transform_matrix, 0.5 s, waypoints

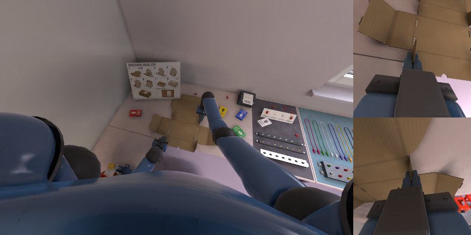R 591 -96 47, -15 2 -99, -10 -100 0, 6. L 387 150 39, 74 -7 -67, -9 -100 0, 6. Base. Camera 96 12 872, 50 8 -86, 17 -99 0
right matrix: 0.984 -0.098 -0.149 0.591 -0.097 -0.995 0.019 -0.096 -0.150 -0.004 -0.989 0.047; gripper: 0.006
left matrix: 0.665 -0.094 0.741 0.387 -0.064 -0.996 -0.068 0.150 0.744 -0.002 -0.668 0.039; gripper: 0.006
base: 0.000 0.000 0.000

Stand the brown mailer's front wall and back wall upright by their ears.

right matrix: 0.989 -0.101 0.105 0.578 -0.101 -0.995 -0.010 -0.095 0.105 -0.001 -0.994 0.055; gripper: 0.000
left matrix: 0.878 -0.099 0.467 0.403 -0.089 -0.995 -0.043 0.148 0.469 -0.004 -0.883 0.050; gripper: 0.000
